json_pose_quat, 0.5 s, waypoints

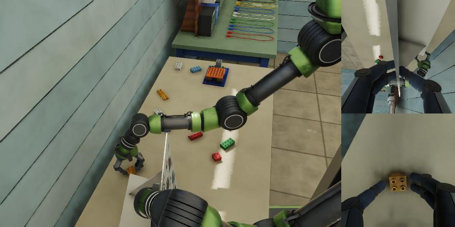R 750 -130 765, 0 0 -100, -88 -47 0, 45, tips 0 -31 145, 12 31 146, -12 31 146. L 588 192 1068, -6 -57 -82, 99 -15 3, 0, tips 0 7 144, 12 -10 146, -12 -6 146. Base. Camera 531 580 1724, 4 -74 -67, -100 -1 -4
{"right": {"position": [0.750, -0.130, 0.765], "rotation": [0.001, 0.858, -0.514, -0.001], "gripper": 0.045, "thumb": [0.000, -0.031, 0.145], "index": [0.012, 0.031, 0.146], "middle": [-0.012, 0.031, 0.146]}, "left": {"position": [0.588, 0.192, 1.068], "rotation": [0.209, 0.727, 0.616, -0.219], "gripper": 0.000, "thumb": [0.000, 0.007, 0.144], "index": [0.012, -0.010, 0.146], "middle": [-0.012, -0.006, 0.146]}, "base": [0.000, 0.000, 0.000]}

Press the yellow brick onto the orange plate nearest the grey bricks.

{"right": {"position": [0.750, -0.129, 0.765], "rotation": [0.001, 0.858, -0.514, 0.000], "gripper": 0.022, "thumb": [0.000, -0.020, 0.145], "index": [0.012, 0.019, 0.146], "middle": [-0.012, 0.020, 0.146]}, "left": {"position": [0.588, 0.193, 1.069], "rotation": [0.209, 0.727, 0.616, -0.218], "thumb": [0.000, -0.010, 0.136], "index": [0.012, 0.005, 0.139], "middle": [-0.012, 0.012, 0.136]}}
